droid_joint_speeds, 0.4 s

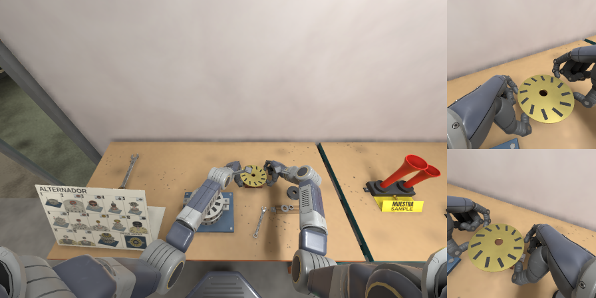R joints 10 18 6 63 37 -55 -23, 557 -199 73, -1 45 -90, 100 2 0, 30, tips 15 16 107, 16 78 107, 7 43 74, -10 40 66, -21 39 59. L joints -31 25 5 54 1 -35 35, 556 -89 72, 0 -44 -90, -100 -1 1, 30, tips 16 -16 107, 16 -78 107, 7 -43 74, -10 -40 66, -22 -39 60. Torso joints 803. Base. Head 0 50. Camera 116 -6 809, 64 0 -77, 0 -100 0

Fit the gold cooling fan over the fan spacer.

[0.01, 0.02, 0.00, -0.04, 0.01, 0.00, -0.02, 0.69, 0.000, 0.000, 0.000, 0.000, 0.000, 0.000, 0.000, 0.000, 0.000, 0.000, 0.000, 0.000, 0.000, 0.000, 0.000, 0.00, 0.03, 0.00, -0.04, -0.01, 0.01, 0.01, 0.69, 0.000, 0.000, 0.000, 0.000, 0.000, 0.000, 0.000, 0.000, 0.000, 0.000, 0.000, 0.000, 0.000, 0.000, 0.000, 0.000, 0.000, 0.000, 0.000, 0.00, 0.00]
